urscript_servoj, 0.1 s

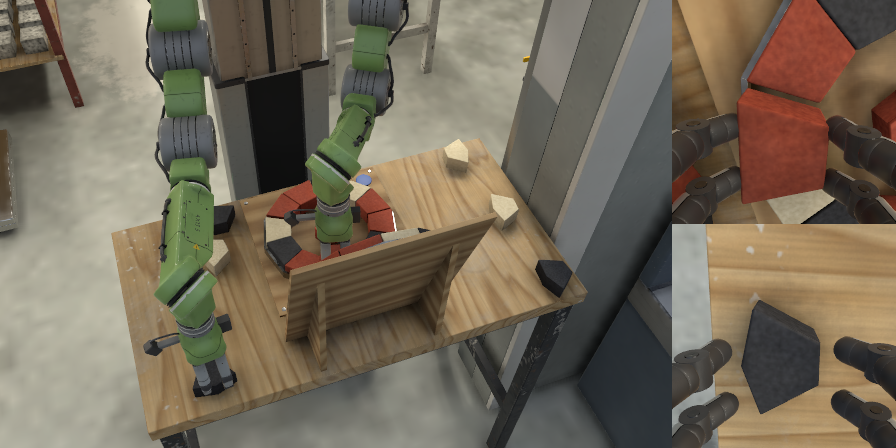R joints 13 21 23 52 140 118 -57, 579 -310 54, 0 0 -100, -100 -8 0, 60, tips 19 -38 147, 18 38 147, -18 38 146, -18 -38 147. L joints -32 10 8 93 123 144 140, 433 -24 75, 0 0 -100, -97 25 0, 47, tips 18 31 146, 18 -32 147, -18 -32 146, -18 31 146. Torso joints 829. Base. Camera 1208 -290 1161, -60 21 -77, 33 94 0
servoj([0.2218, 0.3633, 0.4086, 0.8997, 2.4476, 2.0601, -0.9997]) # right
rq_move(134) # right
set_thumb([0.019, -0.038, 0.147]) # right
set_index([0.018, 0.038, 0.147]) # right
set_middle([-0.018, 0.038, 0.146]) # right
set_ring([-0.018, -0.038, 0.147]) # right
servoj([-0.5642, 0.1741, 0.1482, 1.6173, 2.1392, 2.5213, 2.4477]) # left
rq_move(161) # left
set_thumb([0.018, 0.031, 0.146]) # left
set_index([0.018, -0.032, 0.147]) # left
set_middle([-0.018, -0.032, 0.146]) # left
set_ring([-0.018, 0.031, 0.146]) # left
set_torso([0.829])
set_base([0.000, 0.000, 0.0000])

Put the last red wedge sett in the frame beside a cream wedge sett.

servoj([0.2228, 0.3771, 0.3722, 0.8864, 2.4805, 2.0010, -0.9683]) # right
rq_move(133) # right
servoj([-0.5643, 0.1813, 0.1152, 1.6094, 2.1939, 2.4497, 2.5024]) # left
rq_move(191) # left
set_thumb([0.018, 0.010, 0.140]) # left
set_index([0.018, -0.002, 0.137]) # left
set_middle([-0.018, -0.002, 0.137]) # left
set_ring([-0.018, 0.002, 0.136]) # left
